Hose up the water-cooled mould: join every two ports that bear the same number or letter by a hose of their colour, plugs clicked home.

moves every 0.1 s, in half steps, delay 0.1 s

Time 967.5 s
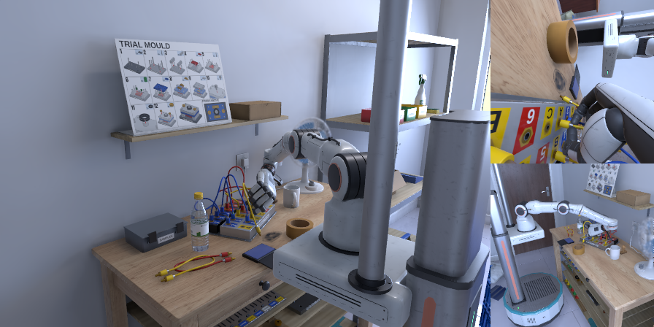C515 R502645606431566469541500409000t525557653i526579655m509564589r486560580l469559573e550563560

hold
R508528502
hold
hold
R507520501
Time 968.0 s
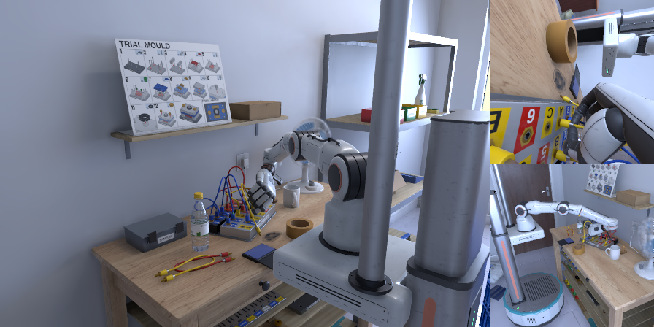C515 R502645606431566470540500408000t525558653i526580655m509564589r486560580l469559573e550565560

R504512500
R502506499
R502500499
R502496499
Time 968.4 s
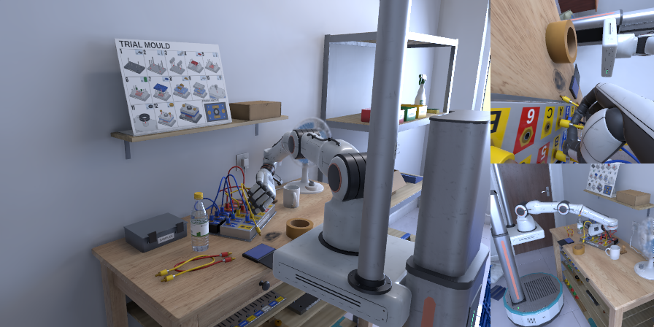C515 R502645606432566469540499409000t525558653i526580655m509564589r486560580l469559573e550563560

R502494499
hold
R503494501
hold
hold
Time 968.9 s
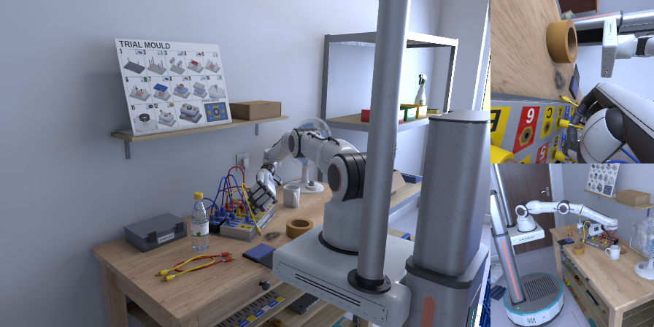C515 R502645605431565469541500409000t526557653i526579656m509564589r486560580l469559573e550562560

Rt503522486i506474484m500500501r500501501
Rt500504498i502492495m500499507r500499505l501498505
Rt498483503i498515501m500497511r500497512l501497510
Rt498476504i497523502m500499508r500499508l500499507
Rt497474505i496525503m500500504r500499503l500500503
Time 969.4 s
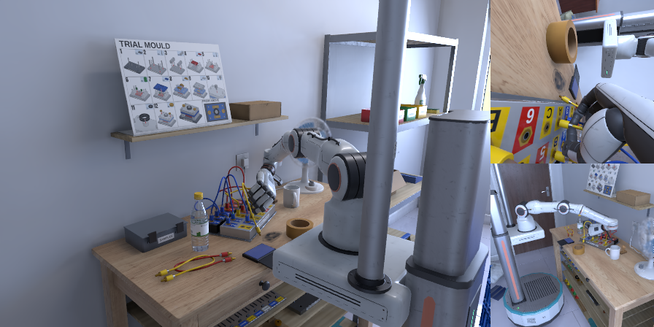C515 R502645605431565469541500409000t525553654i526581656m509562596r486558586l469557578e550562560

Rt499487501i498512501m499501509r500500503l501500502
Rt500497499i500502500m499501510r500499504l501500502
Ri500498500m499501509r500500503l501500502
Rm500501505r500500502l500499502
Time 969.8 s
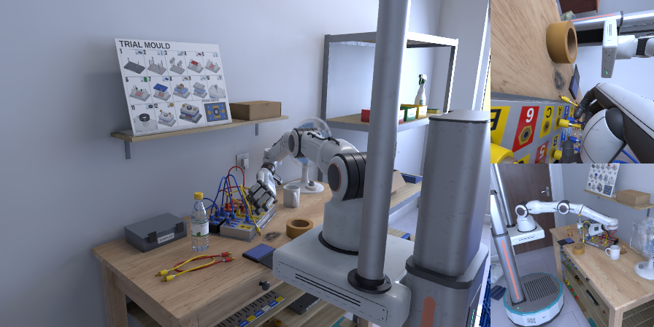C515 R502644606431565469541500409031t523530657i523604658m509562606r486557592l469556583e550562560

hold
hold
Rm500501500l501500500
R498494496m500501499l501500500
